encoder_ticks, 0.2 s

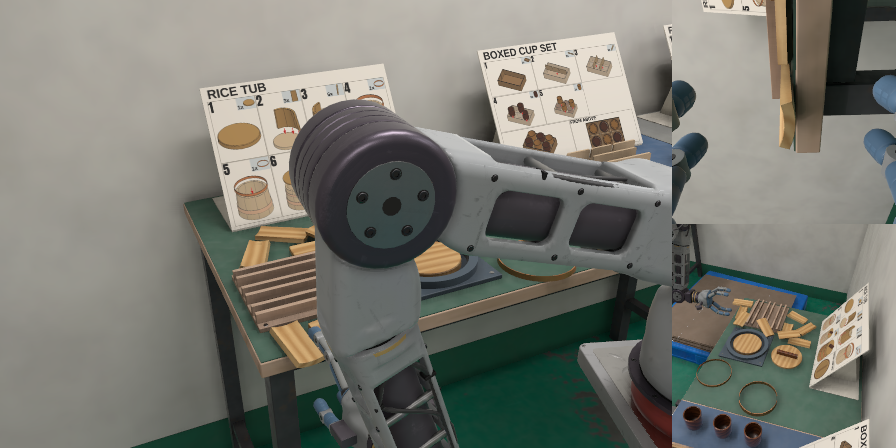R joints -14 65 131 -100 93 16, 729 -148 8, 41 -91 0, 0 0 -100, 105, tips 18 -60 146, 18 61 147, -18 61 147, -18 -60 146. Torso joints 360. Camera 723 543 562, -1 -90 -44, -100 4 -5
1891,2792,3536,907,3106,2232,105,18,-60,146,18,61,147,-18,61,147,-18,-60,146,360

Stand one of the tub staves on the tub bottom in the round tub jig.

1909,2792,3533,889,3108,2230,89,18,-50,146,18,51,147,-18,51,147,-18,-50,146,360
